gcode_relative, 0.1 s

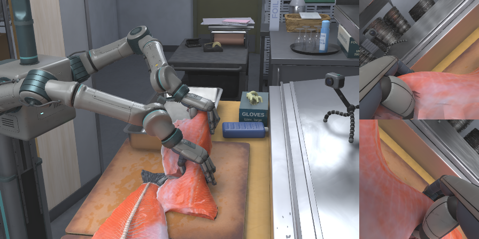R 744 -62 966, 2 1 -100, 91 42 3, 32, tips 15 30 119, 21 75 123, 4 79 123, -12 101 121, -27 89 104. L 694 119 1037, 24 5 -97, -95 -19 -25, 7, tips 16 -39 120, 22 -63 123, 4 -60 122, -12 -56 119, -28 -57 108. Camera 1290 -1114 1626, -46 81 -37, 87 49 -2

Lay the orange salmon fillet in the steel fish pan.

T1 G91 G1 X-1.1 Y-0.6 Z9.6 A0.2 B-0.5 C0.6 S14.8
T1 M100 (index) 0.3 -1.1 -0.5
T2 G91 G1 X0.0 Y0.0 Z0.0 A0.0 B0.0 C0.0 S0.0
